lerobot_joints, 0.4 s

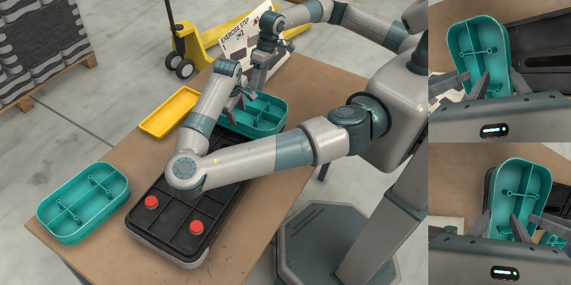R joints 87 8 -80 100 -86 82 -108, 500 144 181, -11 30 -95, -32 89 32, 58. L joints 70 69 -58 134 95 -86 84, 453 274 180, 11 -30 -95, -32 89 -32, 58. Torso joints 674. Base. Camera -200 902 1064, 51 -41 -75, -63 -78 -1
{"right_j1.pos": 87.2, "right_j2.pos": 8.1, "right_j3.pos": -80.4, "right_j4.pos": 99.9, "right_j5.pos": -85.7, "right_j6.pos": 82.0, "right_j7.pos": -108.2, "right_grip.pos": 45, "left_j1.pos": 69.9, "left_j2.pos": 68.5, "left_j3.pos": -58.5, "left_j4.pos": 133.9, "left_j5.pos": 95.5, "left_j6.pos": -85.6, "left_j7.pos": 83.8, "left_grip.pos": 45, "t1.pos": 674.2, "forward.pos": 0.0, "left.pos": 0.0, "turn_left.pos": 0.0}

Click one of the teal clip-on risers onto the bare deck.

{"right_j1.pos": 85.7, "right_j2.pos": 8.6, "right_j3.pos": -80.4, "right_j4.pos": 100.5, "right_j5.pos": -86.4, "right_j6.pos": 80.3, "right_j7.pos": -108.9, "right_grip.pos": 44, "left_j1.pos": 68.4, "left_j2.pos": 68.7, "left_j3.pos": -58.7, "left_j4.pos": 134.5, "left_j5.pos": 94.2, "left_j6.pos": -83.3, "left_j7.pos": 83.8, "left_grip.pos": 44, "t1.pos": 674.3, "forward.pos": 0.1, "left.pos": 0.1, "turn_left.pos": 0.0}
